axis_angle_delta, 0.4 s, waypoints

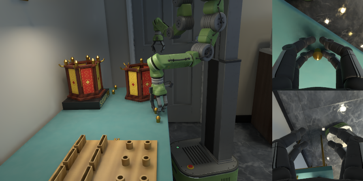R 152 -615 191, 0 0 -100, -90 43 0, 51, tips 18 -33 147, 18 33 147, -18 32 146, -18 -32 146. L 413 312 9, -3 -1 -100, -24 97 0, 7, tips 18 11 147, 18 -12 147, -18 -15 148, -18 17 147. Base. Camera 681 1294 455, -14 -94 -31, -98 17 -6

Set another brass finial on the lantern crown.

right position: 0.0 0.0 0.0; thumb: 0.0 -0.1 0.0; index: 0.0 0.0 0.0; middle: 0.0 0.0 0.0; ring: 0.0 0.0 0.0
left position: 0.0 0.0 0.0; gripper: 0.0; thumb: 0.0 -0.4 -0.1; index: 0.0 0.5 -0.1; middle: 0.0 0.3 -0.2; ring: 0.0 -0.3 -0.1
base: 0.0 0.0 0.0
